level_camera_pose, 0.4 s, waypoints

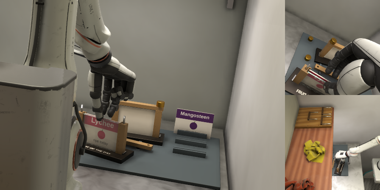R -62 431 1311, 3 100 7, 44 -7 89, 19, tips 21 46 177, 34 86 178, 9 86 178, -14 57 94, -30 56 85. Base. Camera 563, 3 27 96, 99 -12 0
R485608578503600507544493589019t500500500i500500500m500500500r500500500l500500500 B500500500

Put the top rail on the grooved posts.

R489604581503600507540492591029t500495500i500505500m500505500
